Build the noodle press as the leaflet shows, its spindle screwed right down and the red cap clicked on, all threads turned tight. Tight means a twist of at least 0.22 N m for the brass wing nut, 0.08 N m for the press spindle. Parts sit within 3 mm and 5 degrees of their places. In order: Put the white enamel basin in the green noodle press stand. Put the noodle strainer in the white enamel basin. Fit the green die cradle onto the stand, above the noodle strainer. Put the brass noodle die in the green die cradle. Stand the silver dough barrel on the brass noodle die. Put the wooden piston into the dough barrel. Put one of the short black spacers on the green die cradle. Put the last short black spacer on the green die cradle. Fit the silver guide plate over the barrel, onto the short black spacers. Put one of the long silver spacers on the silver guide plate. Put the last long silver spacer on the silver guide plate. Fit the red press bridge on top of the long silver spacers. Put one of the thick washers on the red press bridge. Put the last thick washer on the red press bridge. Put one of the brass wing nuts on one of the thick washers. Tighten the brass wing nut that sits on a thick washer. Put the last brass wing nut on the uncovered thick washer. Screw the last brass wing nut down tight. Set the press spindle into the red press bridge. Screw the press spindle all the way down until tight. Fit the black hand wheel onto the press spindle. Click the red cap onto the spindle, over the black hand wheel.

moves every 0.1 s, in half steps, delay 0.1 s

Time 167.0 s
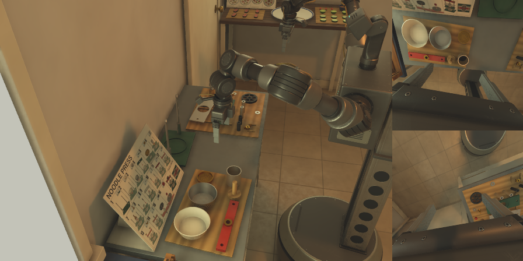C538 R617716703500600500462500407110e679632700 L520717523500600500538500593110e566641481

hold
R500496500 L500496500
R500486500e500486500 L500486500e500486500
R500472500e500472500 L500472500e500472500
R500460500e500460500 L500460500e500460500
R502450499e501454497 L502450499e503454501
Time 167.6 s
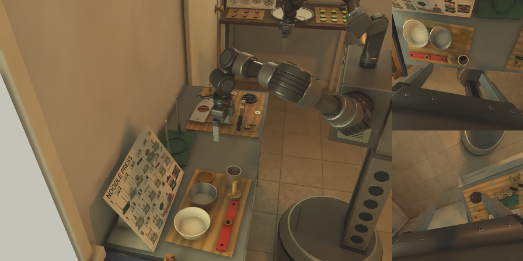C538 R617712704500600500462500407110e679628700 L520713523500600500538500593110e566636482

R502444499e502450495 L502444499e503450503
R500448500e501452497 L500448500e503452501
R500456500e500456500 L500456500e500456500
R500458500e500456500 L500458500e500456500
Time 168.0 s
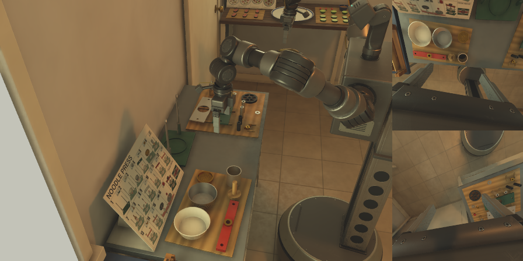C538 R617702703500600500462500407110e679618699 L520703523500600500538500593110e567627482

R500456500e500456500 L500456500e500456500
R500458500e501458502 L500458500e499458498
R500458500e499458503 L502458499e499458498
R500456500e500456500 L502456499e500456500
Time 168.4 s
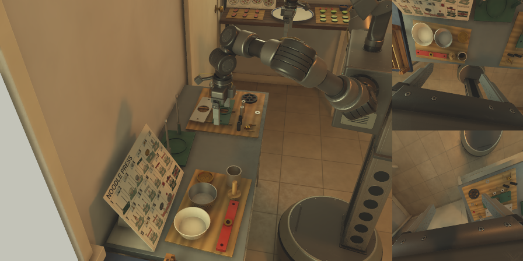C538 R617693704500600500462500407110e679609699 L520694523500600500538500593110e566618482

R500456500e500456500 L500456500e500456500
R500458500e500456500 L500458500e500456500
R500456500e500456500 L500456500e500456500
R500456500e500456500 L500454500e500456500
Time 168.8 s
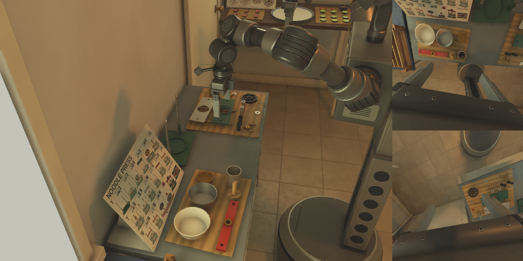C538 R617686704500600500462500407110e679603699 L520687523500600500538500593110e567611482

R502462499e500460504 L500462500e497460499
R502476499e498468507 L500476500e497468497
R500490500 L500490500e497484497
hold
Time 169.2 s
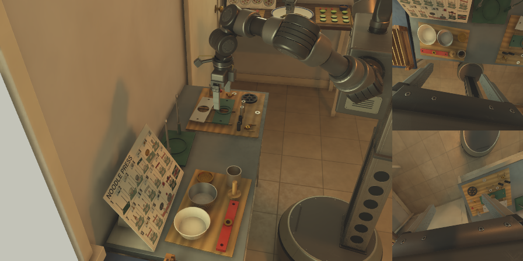C538 R617678703500600500462500407110e679594700 L520679523500600500538500593110e566603481

hold
hold
hold
hold
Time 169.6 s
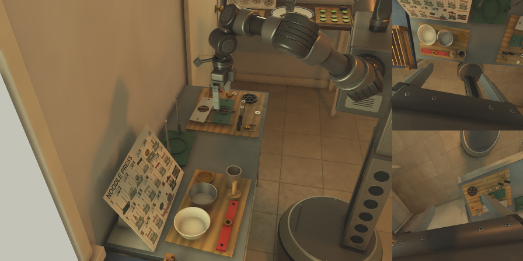C538 R617678704500600500462500407110e679594700 L520679523500600500538500593110e566603481

hold
R503498503
R507498508501502502500
R514496514500506504500
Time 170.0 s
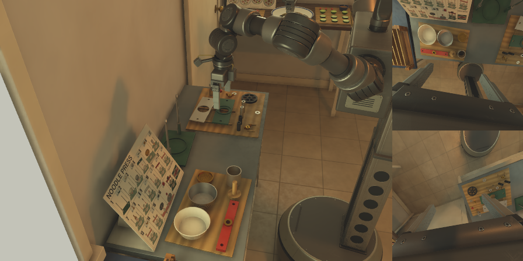C538 R617678704500600500462500408110e680594700 L520679523500600500538500593110e566603481

R522496517498508505500
R528496521498508505500e539506506
R532500526498508507500e545506504
R534500527498510507500e552512508
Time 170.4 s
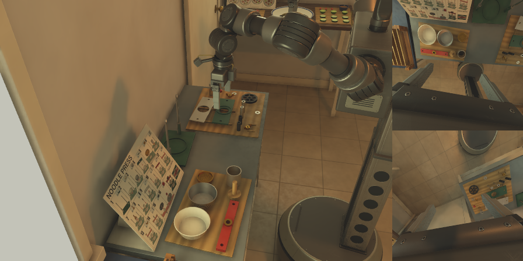C538 R622677709495600499457497410110e688596702 L520679523500600500538500593110e566603481

R539502528497512510500e558520512
R541506529495514510500e565524513
R544514530494514511500e568532514
R547520527492514512500e569540516
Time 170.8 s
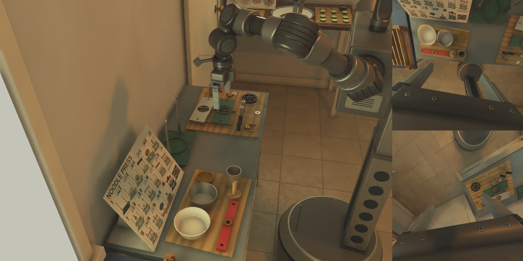C538 R630679714488599497449491414110e701601705 L520679523500600500538500593110e566603481

R545528521488512513500e572550519
R540534515486512514500e570558520
R534544506484512513500e564568522
R527552498482510514500e556578523
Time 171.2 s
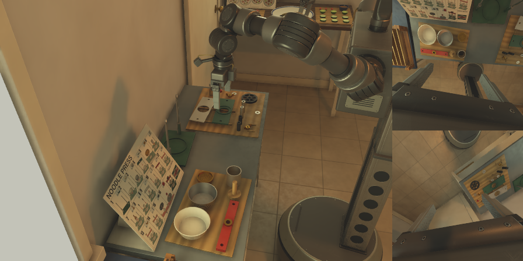C538 R639686717478597489444478420110e715613709 L520679523500600500538500593110e566603481

R516560487480508514500
R504566477477506513500
R489568466475502512500e525602531
R476568454473498513500e506608532
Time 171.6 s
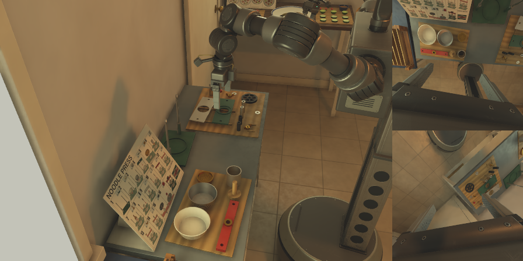C538 R640698713468591475443460428110e723631714 L520679523500600500538500593110e566603481

R462566442475494512500e495608532
R452560431476490511500e473606530
R441552420478486511500e458598531
R434542412480480510500
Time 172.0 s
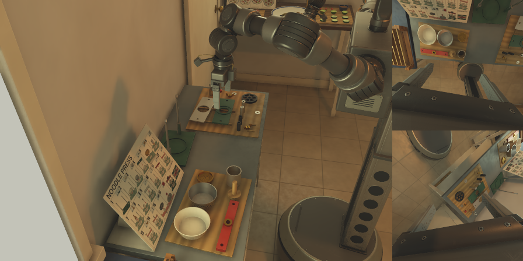C538 R631711700463583458452444433110e719653720 L520679523500600500538500593110e566603481

R431534405482476509500e427578526
R429526401486472508500e412562523
R430516398490470508500e402548519
R435508394496466506500e390530515
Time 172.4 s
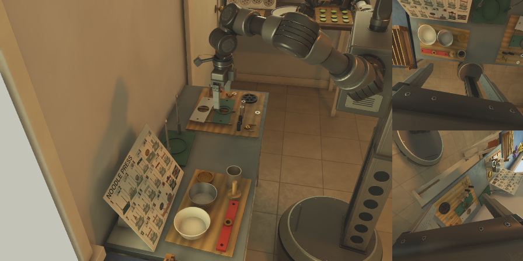C538 R619716684467576445466435432110e707664724 L520679523500600500538500593110e566603481

R442502396500466504500e384512511
R452498405505466502500e384494504
R462496412510466503500e384482500
R468494422514466503500e389468491
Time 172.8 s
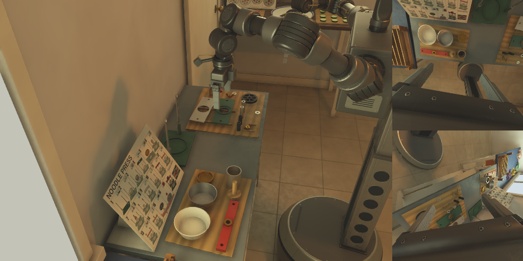C538 R607717661481577439487436424110e678666726 L520679523500600500538500593110e566603482

R476492432518468502500e394454486
R483494444522468500500e398442480
R488496458526472501500e408430473
R490496469528474500500e418422472
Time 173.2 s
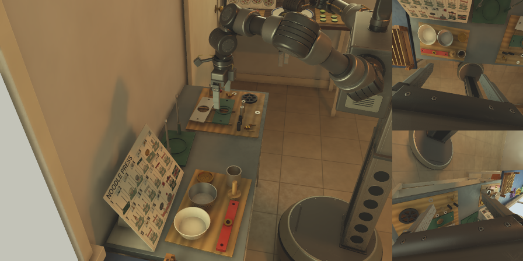C538 R602716650493585448505448415110e658656723 L520679523500600500538500593110e566603481

R495494481528478500500e429420465
R495494493530480499500e436422463
R497494503530482501500e448420460
R498492511530484501500e458420458
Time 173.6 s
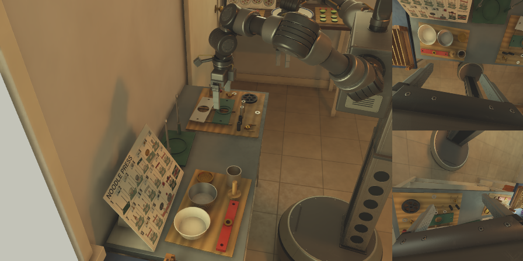C538 R601715648499594466518466408110e645640715 L520679523500600500538500593110e566603481

R498490518528488500500e467424459
R500488522528492500500e473430459
R499488524526492501500e478434461
R499488524524494501500e484442463
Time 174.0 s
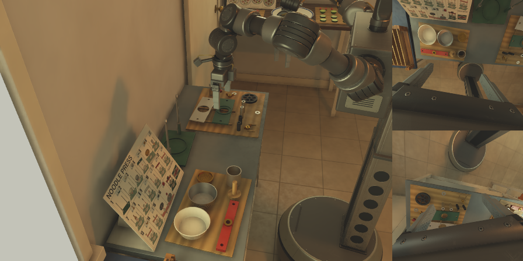C538 R601713652501599484525484404110e639625707 L520679523500600500538500593110e566603482

R499488524520496501500e490450468
R500490522517498500500e491460471
R500490517515498501500e492466475
R499492513511498502500e495474481
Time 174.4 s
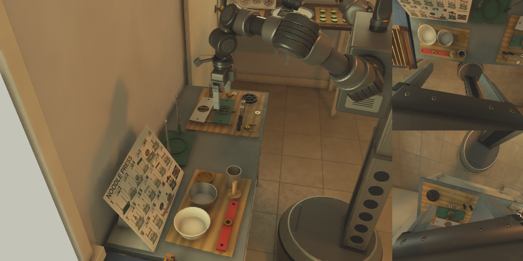C538 R601711656501600495527495404110e638618703 L520679523500600500538500593110e566603481

R499494509507498502500e499482487
hold
R501498502502500499500
hold
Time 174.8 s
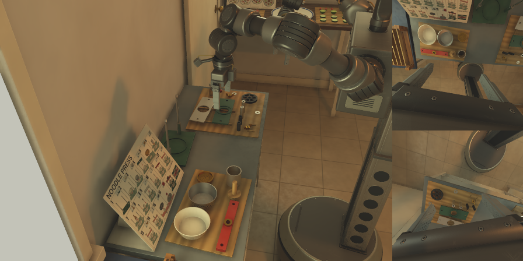C538 R601710657500600500528500404110e637614700 L520679523500600500538500593110e566603481

hold
hold
B500500502
B500500507
B500500516
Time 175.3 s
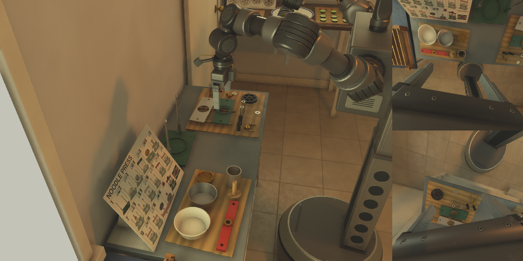C538 R600710657500600500528500404110e636614699 L520679522500600500537500593110e567603481

B500500526
L500500496 B500500536
L500500494 B500500544
R499500496 B500500551
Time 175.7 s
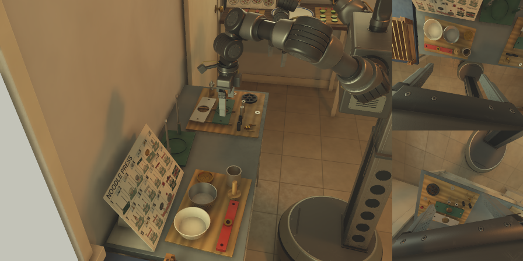C538 R591710649500600500538500407110e623614695 L525679507500600500528500596110e576603470

L501500497 B500500558
L502500499 B500500566
B500500571
L503500497 B500500574
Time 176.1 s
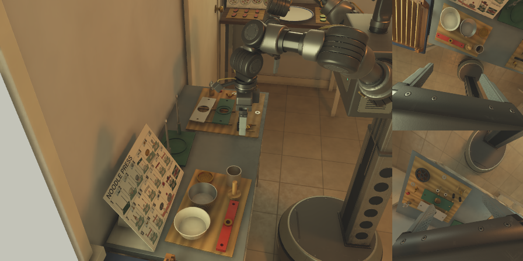C538 R577710631500600500554500416110e599614682 L539679479500600500509500600110e595603453

B500500578
B500500582
B500500584
B500500584
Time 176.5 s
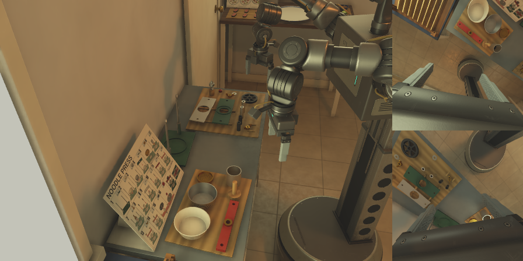C538 R565710609500600500570500429110e580614667 L560679453500600500489500599110e616603440

B500500583
B500500582
B500500578
B500500575
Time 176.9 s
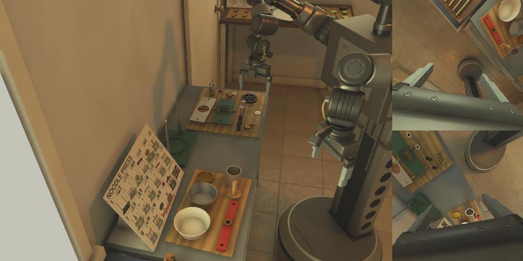C538 R558710580500600500586500448110e558614640 L591679427500600500465500594110e649603429

B500500570
B500500565
B500500558
B500500551
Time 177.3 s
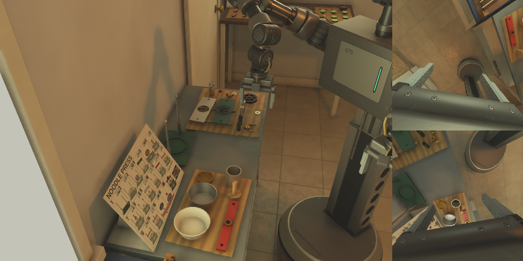C538 R558710554500600500595500468110e543614608 L623679412500600500445500584110e684603426

L498500501 B500500543
B500500535
R499500503 L496498501 B500500526
L497498503 B500500517
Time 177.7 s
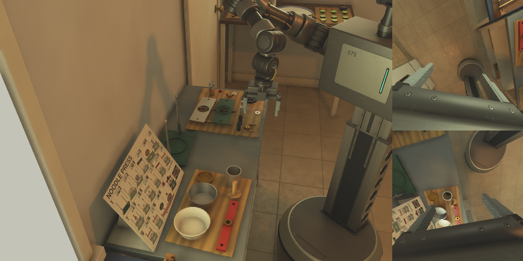C538 R560710541500600500598500479110e539614593 L640679407500600500436500577110e699603428

R500500504 L497500503
L497500503 B506500501
R499500503 B517500499
B531500499
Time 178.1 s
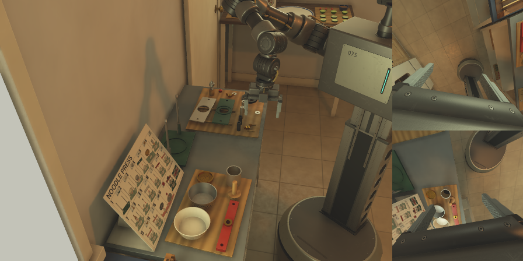C538 R559709539500600500598500480110e538614591 L641678406500600500435500576110e700603428

B543500499
B552500500
B559500500
B562500500
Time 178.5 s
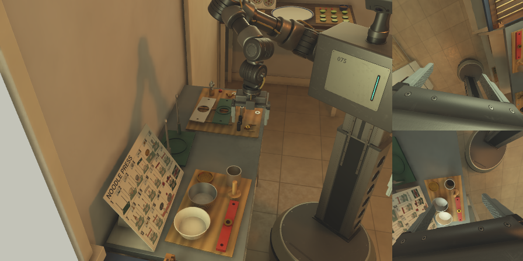C538 R541710524500600500598500480110e520614576 L623679391500600500435500576110e682603413

B563500500
B560500500
B554500499
B546500499
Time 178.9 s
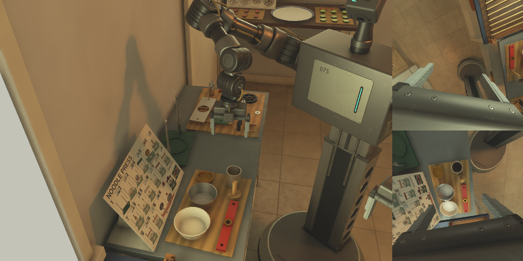C538 R522710508500600500598500480110e501614560 L603679375500600500435500576110e662603396

B535500500
B522500500
B508500499
B501500490
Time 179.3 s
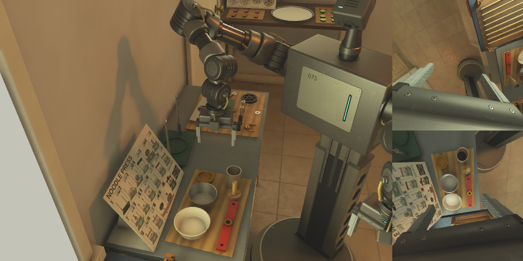C538 R513710501500600501598500480110e493614553 L595679367500600500435500576110e654603389

B499500475
R500498504 L499498503 B500500458
L489500500 B500500445
L487502501 B500500435
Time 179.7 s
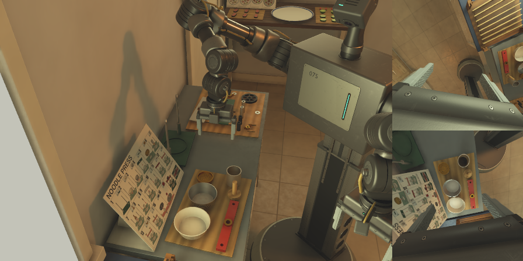C538 R513710514500600500595500469110e497614569 L579679373500600500444500583110e639603388

R497502503 B500500430
B500500430
R506498504 L506496504 B499500437
B499500447
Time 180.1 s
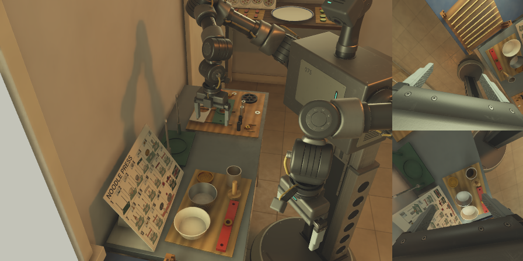C538 R512710536500600500588500453110e505614589 L551679385500600500460500592110e617603389

B500500459
L500502496 B501500475
R498500494 L500502496
L504500494
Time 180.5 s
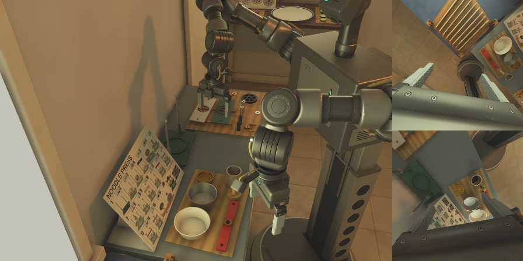C538 R513710549500600500583500444110e514614604 L537679395500600500470500595110e600603392

hold
R504498499
hold
hold
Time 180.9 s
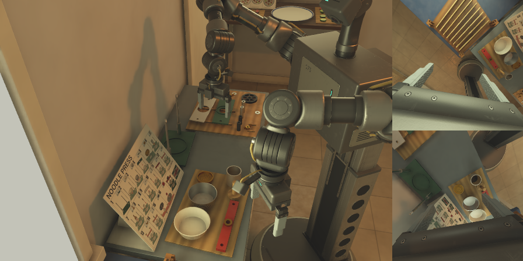C538 R514710548500600500583500444110e514614604 L538679394500600500469500595110e600603391

hold
hold
hold
hold
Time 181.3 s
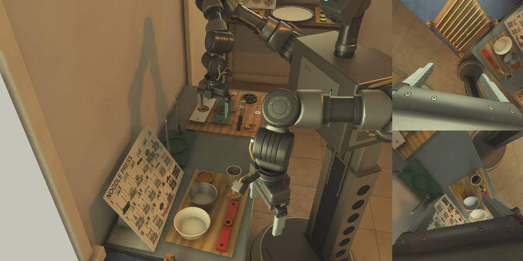C538 R514710548500600500583500444110e514614604 L538679394500600500469500595110e600603391

hold
R499502496500498500500
R498504490500496500495
R500508477501492502500
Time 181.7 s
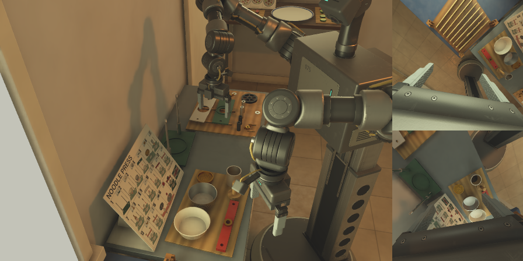C538 R513710547500600500584500445110e514614603 L538679394500600500469500595110e600603391

R500512461501486504487
R499518442502478506500
R500526427505470507490
R498532413504466509500
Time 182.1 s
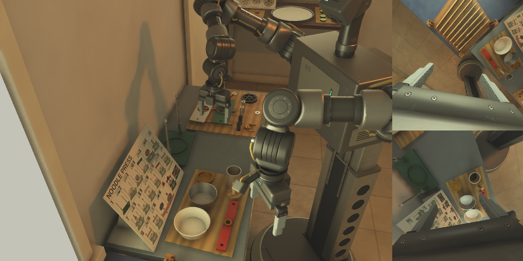C538 R513714537496600502590504457087e511616590 L538679394500600500469500595110e600603391

R498538406504462509490e492516385
R497542405502462510500e498520389
R496546407502462510490e502526394
R495550410500462511500
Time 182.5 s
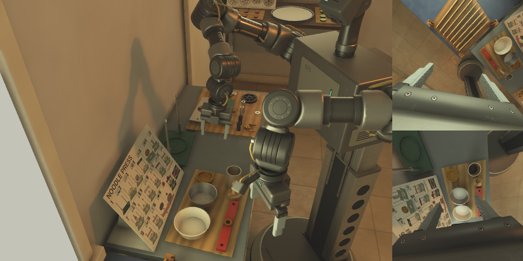C538 R512722518490599502598511482067e510620567 L538679394500600500469500595110e600603391

R491554411500460511491
R488560414498460511500
R486566420498462511490
R484572427498462511500e508556432
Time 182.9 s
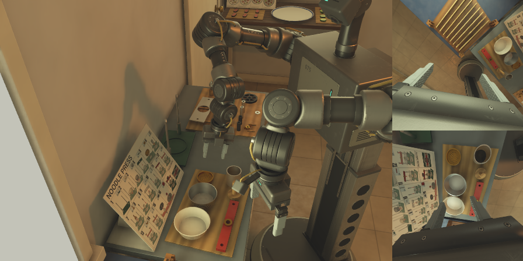C538 R511732502483599499598517506051e510627554 L538679394500600500469500595110e600603391

R482578432498462511490e508560439
R479584441495460510500
R480588450494460511491e492588475
R480594459494462511500e485606495
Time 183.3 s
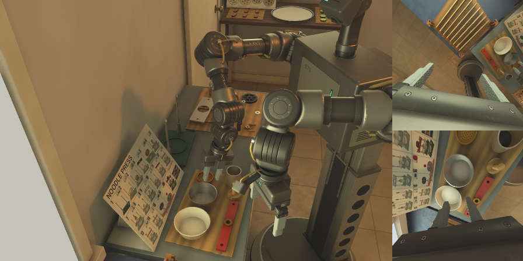C538 R507751488477597491590525535029e511644540 L538679393500600500469500595110e600603391

R483596466493462509493e486606503
R484594476495466508500e491598510
R490588485495470508497e494590513
R494572490496478506500e497574514
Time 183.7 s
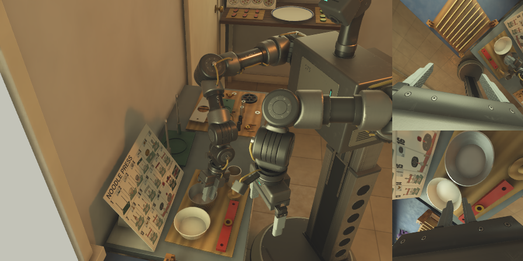C538 R504769482475595483578531554019e510664541 L538679394500600500469500595110e600603391

R496556495495486504500e498550511
R496534500497492503500e499534509
R499520503e499524509
R499508503e498512507
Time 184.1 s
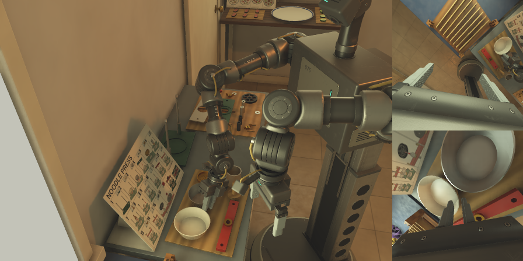C538 R503777481474594479573533559019e510672542 L538679394500600500469500595110e600603391

Re499504503
R500500500
hold
hold
R493514498
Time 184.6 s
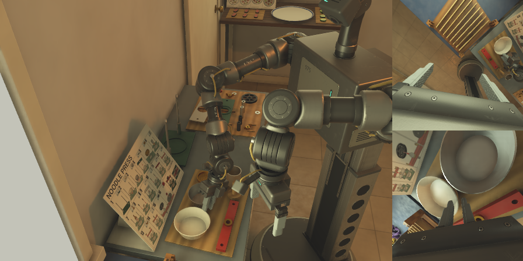C538 R503778481474594479573533559019e510673543 L538679394500600500469500595110e600603391

R487530494
R486540492e509544501
R488536492e508546505
R494524496e505532507
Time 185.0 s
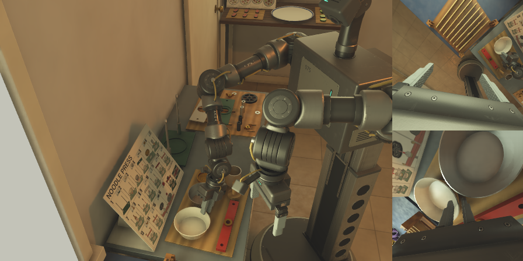C538 R501784480474594479573533559019e511680542 L538679394500600500469500595110e600603391

hold
hold
hold
hold
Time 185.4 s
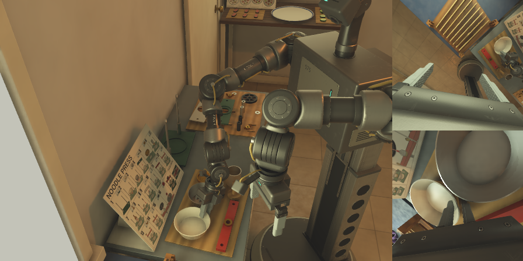C538 R501785480474594479573533559019e511681543 L538679394500600500469500595110e600603391

R500500500500500500481
hold
hold
hold
hold
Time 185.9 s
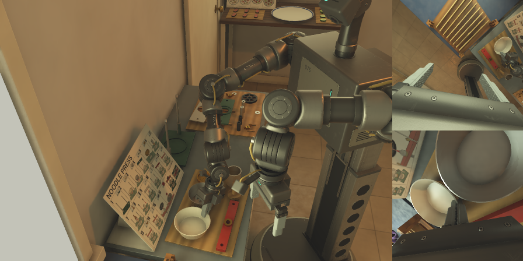C538 R501786480474594479573533559002e511681543 L538679394500600500469500595110e600603391

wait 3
R500494500
R500486500
R496470501
R496454506
R491434514500502500500
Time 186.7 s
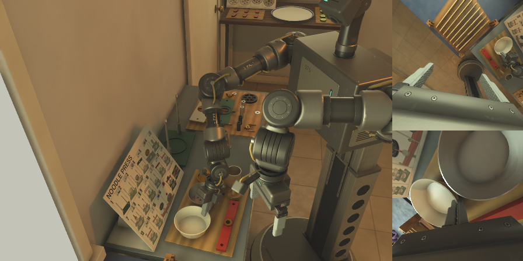C538 R500782480474594479573533559002e510678544 L538679394500600500469500595110e600603391

R484424525500504500500
R477424545500506500500e474438544
R476432565500510500500e472442560
R480448587500516500500e472452573
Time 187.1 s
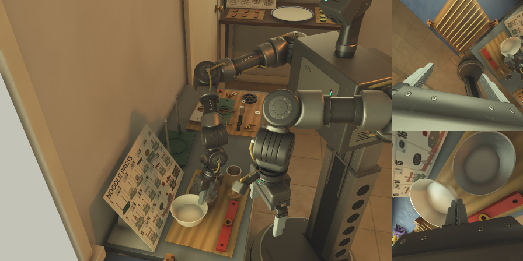C538 R497768487474594480575533557002e505666552 L538679394500600500469500595110e600603391

R488466601500520500500e472468584
R498484612500524500500e478482586
R511496618500526500500e483490584
R520502619500526500500e489496582
